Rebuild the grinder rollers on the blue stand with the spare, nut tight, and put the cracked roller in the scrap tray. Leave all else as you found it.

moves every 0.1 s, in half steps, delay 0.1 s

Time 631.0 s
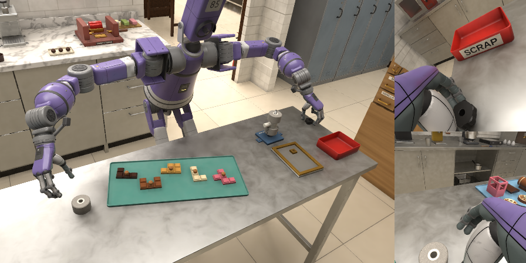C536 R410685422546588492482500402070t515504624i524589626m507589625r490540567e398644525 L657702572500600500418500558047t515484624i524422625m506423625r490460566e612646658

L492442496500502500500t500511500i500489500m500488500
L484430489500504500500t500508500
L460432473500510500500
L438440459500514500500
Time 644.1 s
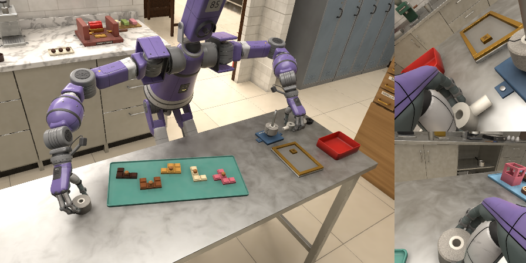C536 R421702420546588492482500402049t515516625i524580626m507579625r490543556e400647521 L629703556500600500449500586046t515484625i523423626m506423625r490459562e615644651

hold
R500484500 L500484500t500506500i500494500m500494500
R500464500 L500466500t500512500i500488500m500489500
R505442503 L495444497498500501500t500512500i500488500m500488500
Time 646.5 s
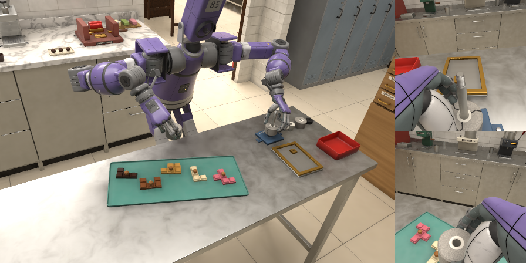C536 R496659474541588523548500412049t516516624i524580625m507579625r490543556e403641519 L601693536467588467430500571058t515489624i523415626m506417625r490460566e618643643

R588500562500478500500e543500457 Lt500501500i500504500m500505500
R583498559499478498500e546500460 Li500504500m500501500
R585498560501478497500e555496457 Li500505500m500499500
R587498560502478499500 Lt501491499i500503499m500504499
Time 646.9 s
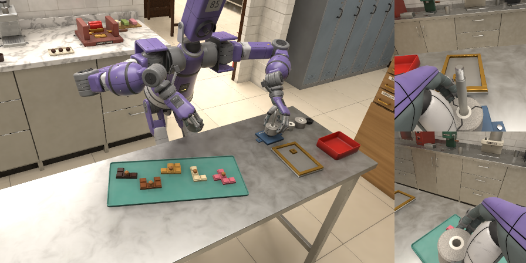C536 R514659487537588529562500422049t516516624i524580625m506579625r490543556e413641509 L601694536467588467430500571055t515490624i523419626m506420625r490460566e618643643

R584498557500480500500 Lt502473496i499511498m500512497r500500498
R577498555499482498500 Lt503458489i499519496m499520494r500500497
R567498550499484498500 Lt504455486i498523495m499521493
R548500537500488500500 Lt504455485i498525495m499523493r500500497
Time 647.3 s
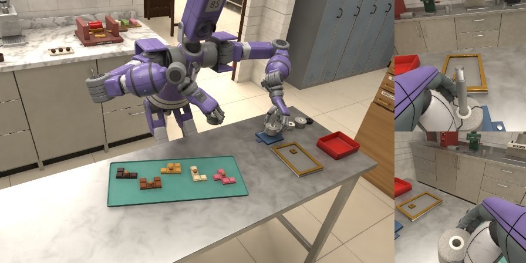C536 R530659498532588534572500430049t516516624i524580625m506579625r490543556e425641502 L601694536467588467430500571050t515486624i524420625m506421625r490460564e618643643

R530500522500492500500 Lr500500497
R514498510
Lr500500497
hold
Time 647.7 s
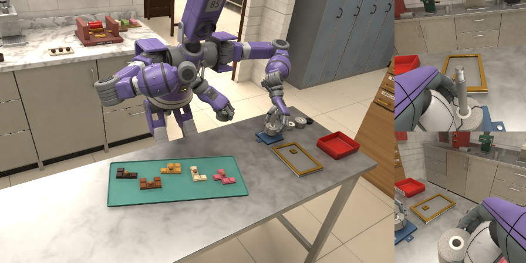C536 R538659504530588536576500435049t516516624i524580625m506579625r490543556e432641499 L601694536467588467430500571049t515486624i524421625m506422625r490459560e618643643

Lr500499497
L501498502
L500482500
L500462500r499499499
L500442500
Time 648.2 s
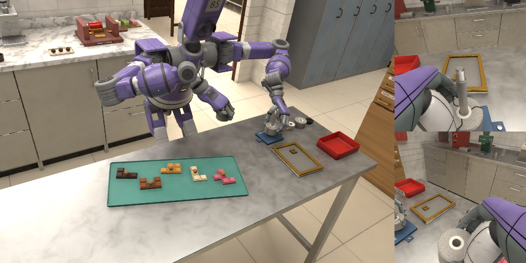C536 R538659504530588536576500435049t516516624i524580625m506579625r490543556e432641499 L601693536467588467430500571049t515486624i524421625m506422625r490459557e618643643

L500426500
L500422500
L500422500
L500424500
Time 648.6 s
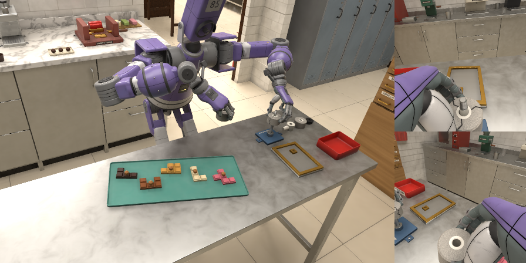C536 R538659504530588536576500435049t516516624i524580625m506579625r490543556e432641499 L601678536467588467430500571049t514486625i524421625m506422625r489458556e618641644

R503500501 L500424500e500478494
R515500506 L506430500e498474492
R530500515 L518436496e501480491
R550500526e554490484 L541458491500492500500
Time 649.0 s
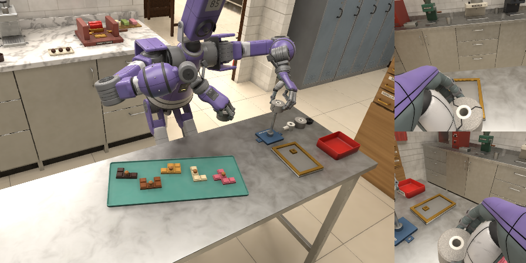C536 R540659505530588536576500435049t516516624i524580625m506579625r490543556e436641497 L602661536467588467430500571049t514486625i524421625m506422625r489458556e618636642

R568498534t504545483e572486483 L565482487500484500500
R581502541e583488483 L585502483500480500500
R588502545e595486488 L599516480500476500500
R591502546 L603528479498476501500
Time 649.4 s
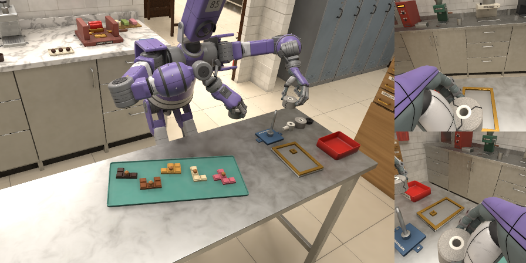C536 R555660513530588536576500435049t515516624i524580625m506579625r490543556e453638494 L617658533471588464422500562049t514486625i524421625m506422625r489458556e619635639

R589500547 L599536480498476501500
R589500547 L597544481499476498500
R588502545 L593546482499478498500
R588502545e595490521 L595548481499476498500
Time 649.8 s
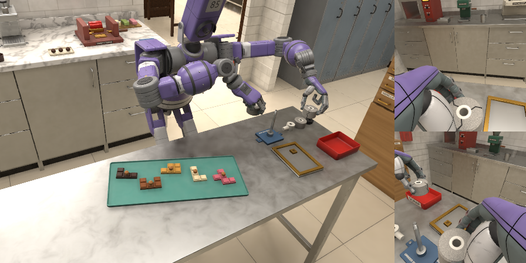C536 R575660523530588536576500435049t515515624i524580625m506579625r490543556e476636495 L639666528477588459412499547049t514486625i524421625m506422625r489458556e620636634

R586502543e584488525 L592548480499476498500
R579500541e579492529 L592550480499476498500
R569500536e569492530 L594548480499476498500
R548500524 L587546482500478500500
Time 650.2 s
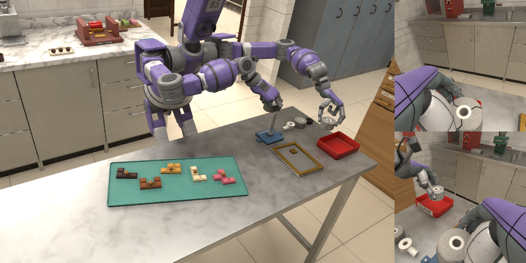C536 R592661531530588536576500435049t515515624i524580625m506579625r490543556e490635500 L657676524484588456406500534049t514486625i524421625m506422625r489458556e621637627

R530498515 L577538483499480498500
R513500506 L553528487499486498500
L535518491499490498500
L516506497
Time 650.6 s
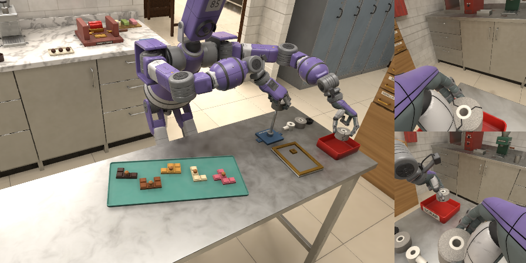C536 R600661535530588536576500435049t515515624i524580625m506579625r490543556e498634504 L675685520490588454402499520049t514486625i524421625m506422625r489458556e622640615

hold
L500498500
hold
L498500501
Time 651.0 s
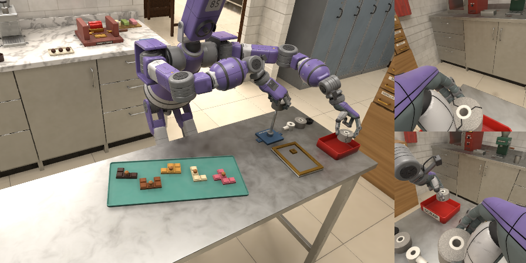C536 R599661535530588536576500435049t515515624i524580625m506579625r490543556e497634504 L676685520491588454402500518049t514486625i524421625m506422625r489458556e622640615

R496508499 L493508511
R494516500 L489520518
R496524501 L489538518
R499526503 L492550513e502510508
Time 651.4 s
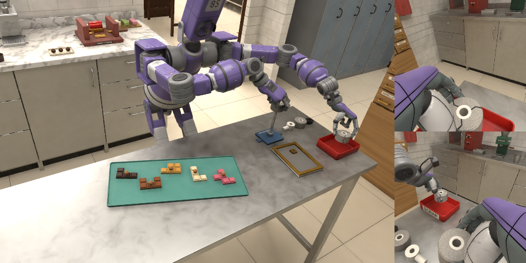C536 R599664535530588536576500435049t515515624i524580625m506579625r490543556e497636503 L674690523492588454402500518049t514486625i524421625m506422625r489458556e622641618

R500532500 L496552508e501510502
R499534498 L499540503e501508496
R498548501 L500530500e500508494
R498564501 L500520500t504465490i498519496m500517495r500499499
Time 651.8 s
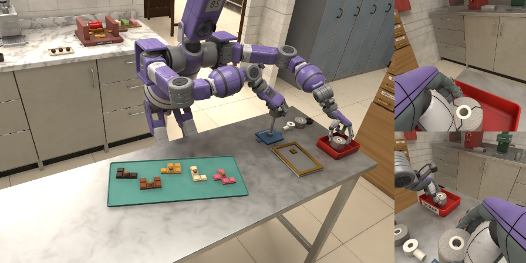C536 R599671535530588536576500435049t515515624i524580625m506579625r490543556e496639503 L674699524491588454402500518049t514486625i524421625m506422625r489458556e622643618

R500574500 L500510500t501488498i499507499m500506499r500499500
R500574500e496540499 Lt500501500i500499500m500499500r500501500
R500564500e496532499 Lt500501500r500501501
R500556500e496532501 Lt500501500i500498500m500498500
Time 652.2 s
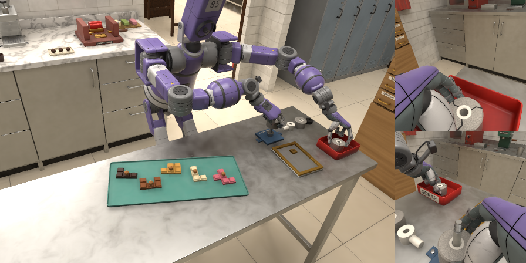C536 R599687535530588536576500435049t515515624i524580625m506579625r490543556e496648502 L674701524491588454402500518053t515488624i524420625m506421625r489458556e622644617

R500538500e496524501 Lt500501500i500498500m500498500
R500518500e498510501 Lt500505500i500494500m500494500r500500501
R498508501e500504500 Lt500507500i500493500m500492500r500501505
Re500502500 Lt500504500i500495500m500495500r500501505
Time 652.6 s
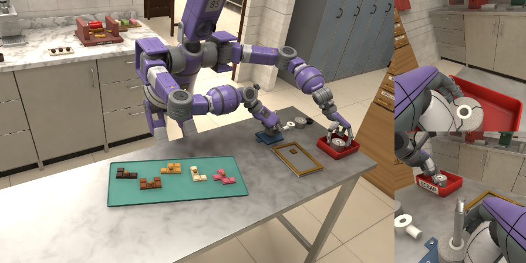C536 R599694535530588536576500435049t515515624i524580625m506579625r490543556e496653503 L674701524492588454402500518060t515491624i524415625m506417625r489458557e622644618

L500500500t501500500i500499500m500499500r500501506
Lt500498500i500502500r501501505
R500502500t503535490i498481497m500483496 L500498500t501500500i500501500m500499500
Rt501512498i499493499m500494499 L500484500
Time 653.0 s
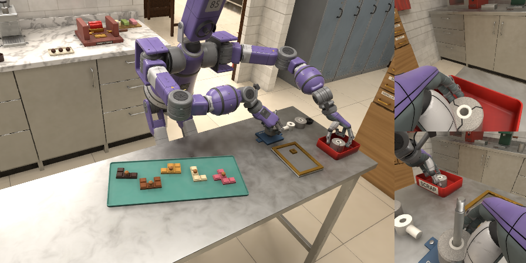C536 R599694535530588536576500435049t515515624i524580625m507579625r490543556e496653503 L674701524492588454402500518064t515493624i524413625m506414625r490460565e622644618

R500500500t500499500i500501500m500501500 L500464500t500501500i500499500r500500501
R500484500t500499500i500501500m500501500 L498442501
R500464500t500499500i500502500m500502500 L495432504t500497500i500503500m500503500
R500434500t500499500i500502500m500502500e501454496 L483442512503508497500t500495500i500505500m500505500
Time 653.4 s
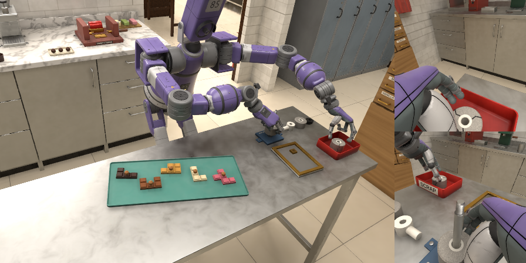C536 R599690535530588536576500435054t515512624i524582625m507581625r490543556e496651503 L674689524492588454402500518065t515494624i524413625m506413625r490460566e622641620

R500414500t500495500i500506500m500506500r500499502 L469464521509518495500
R500398500t500490500i500510500m500510500r500499505 L457482529512526492500t500495500i500504500m501505500
R498398501r500497506 L446496535514528491500t500495500m500502500e497494549
R491412497t500495500i500504500m500504500r500498506 L443502538516530491500t501481498i499509499m500509499r500500498e495494550
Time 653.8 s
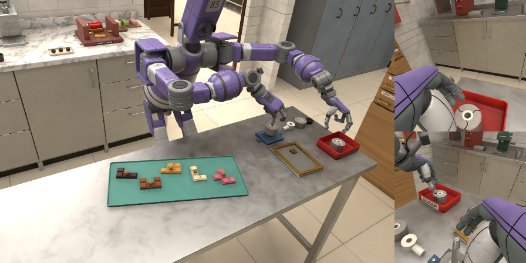C536 R598670535530588536576500435071t515505624i524591626m507590625r490541560e496639502 L664685530490592463406504535054t515487624i524419625m506419625r490460566e621639629

R478432490t500499500i500499500m500499500r500499505 L443504538516532491500t500498500i500502500m500501500r499500500
R452456476i500497500r500500504 L441506538516532491500t499503500i500499500r500500501
R429474462t500501500e429494471 L441504538516532491500r500500501
R412484455e412500468 L438502537516532491500
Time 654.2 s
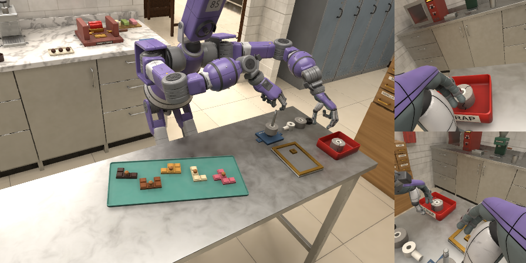C536 R591660531530588536576500435071t515503624i524590626m507589625r490540565e491634501 L653686538490596475416506554048t515484624i524421625m506421625r490460566e620640636

R405490453e400500472 L439502539516532491500t500502500
R402496452e391506477 L441504538516532491500
R402500452 L441504538516530491500
R402502450 L441506538516530491500
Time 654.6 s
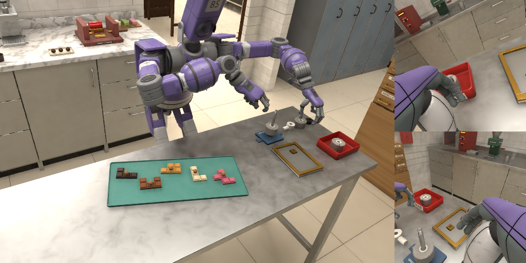C536 R568658520531588535576499435070t515504624i524589626m507589625r490540566e464636494 L639687548495599490434504575052t515487624i524420625m506420625r490460566e617641647

R404500452 L444504535514530491500
R402500450 L455504530513524494500
R405500453e394506518 L471502520509516495500
R412502455 L486500509
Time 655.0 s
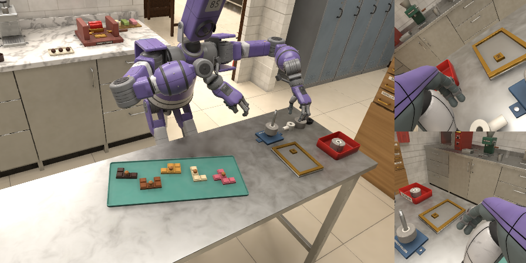C536 R546658509531588536576500435070t515504624i524589626m507589625r490540566e441639496 L629687555500600499448501586052t515487624i524420625m506420625r490460566e615643652

R422500460 L496500501
R444500470
R467500482
R482502491
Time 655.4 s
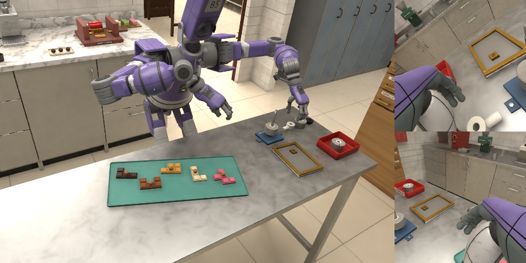C536 R533658503531588536576500435070t515504624i524589626m507589625r490540566e428640501 L629687555500600499449500586052t515487624i524420625m506420625r490460566e615643652

hold
hold
hold
L501512502
L499526503
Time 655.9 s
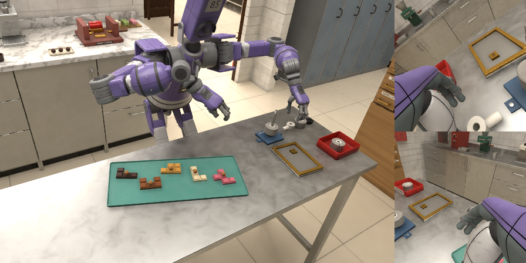C536 R532658502530588536576500435070t515504624i524589626m507589625r490540566e427641501 L629687555500600500449500586052t515487624i524420625m506420625r490460566e615643652

L499540503
L499548503t500497500i500503500m500502500
L501548502t500495500i500505500m500505500
L500540500t500495500i500505500
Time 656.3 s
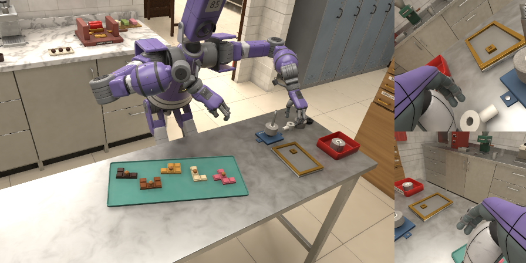C536 R532658502530588536576500435070t515504624i524589626m507589625r490540566e427641501 L628697556500600500449500586050t515486624i524421625m506421625r490460566e615644653

L500530500502500499500t500495500i500505500m500505500
L500520500t500496500i500505500m500504500
L500510500t500496500i500505500m500504500
L500504500t500496500i500505500m500504500
